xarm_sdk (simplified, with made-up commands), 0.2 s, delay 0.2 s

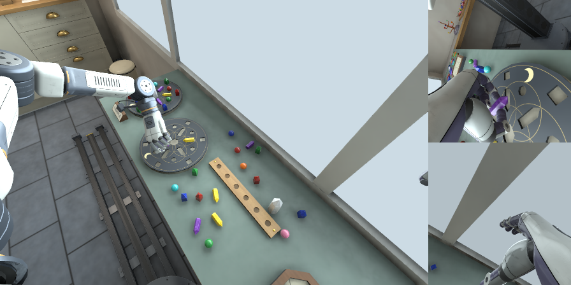R 641 -63 395, 0 0 -100, 100 0 0, 96, tips 15 -12 123, 21 106 124, 4 106 125, -13 107 122, -28 104 102. L 379 475 40, 28 -21 -94, 53 85 -4, 6, tips 17 -31 106, 18 -60 108, 6 -44 68, -10 -41 60, -22 -40 55. Camera 276 11 632, 35 49 -79, 81 -59 -1
right.set_servo_cartesian([640.7, -62.5, 395.5, 180.0, 0.0, 90.0])
right.set_gripper_position(850)
right.move_thumb(14.9, -12.0, 123.1)
right.move_index(21.1, 105.6, 124.2)
right.move_middle(3.9, 106.3, 125.3)
right.move_ring(-12.6, 106.7, 121.6)
right.move_little(-28.1, 104.4, 102.2)
left.set_servo_cartesian([378.5, 475.4, 39.7, -177.8, 20.3, 148.6])
left.set_gripper_position(54)
left.move_thumb(17.2, -30.7, 106.2)
left.move_index(18.1, -60.0, 107.9)
left.move_middle(6.4, -43.6, 67.9)
left.move_ring(-10.3, -41.0, 60.4)
left.move_little(-21.6, -40.3, 55.2)

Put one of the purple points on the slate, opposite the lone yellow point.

right.set_servo_cartesian([641.0, -62.8, 395.1, 180.0, 0.0, 90.0])
left.set_servo_cartesian([375.2, 514.2, 21.7, -177.8, 19.8, 150.8])
left.set_gripper_position(29)
left.move_thumb(17.1, -31.3, 105.4)
left.move_index(18.4, -57.3, 106.7)
left.move_middle(6.4, -43.6, 67.8)
left.move_ring(-10.0, -40.7, 60.7)
left.move_little(-21.2, -40.1, 55.5)
